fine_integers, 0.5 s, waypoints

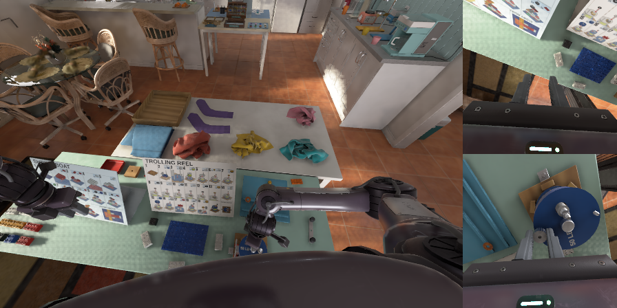R 253 -120 135, 1 0 -100, -83 56 -1, 22. L 369 450 322, 0 0 -100, 4 -100 0, 31. Base. Camera 129 -9 853, 60 -9 -79, -15 -99 0
25271,-12021,13522,-14662,27716,-75,2177,36937,45046,32227,-31391,-680,-52,3090,0,0,0

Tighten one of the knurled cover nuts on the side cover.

25272,-11947,13581,-2549,31255,31,3676,36984,45110,32192,-31338,-608,-73,3090,-50,-14,-1
